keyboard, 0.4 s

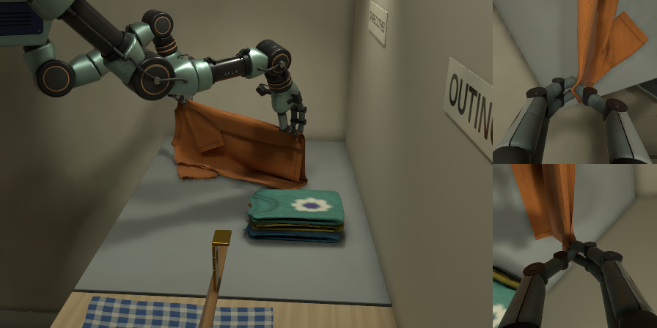R 135 459 1619, 30 86 42, 50 -52 70, 0, tips 0 -7 145, 12 4 146, -12 5 146. L -171 435 1838, 29 94 20, -55 33 -77, 0, tips 0 8 145, 12 -5 147, -12 -6 147. Base. Camera 628, 1 33 95, 100 -2 0

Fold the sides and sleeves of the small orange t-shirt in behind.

R> d13 r14 w18 i4 e1 l4 L> d12 r14 w16 i1 q1 j2
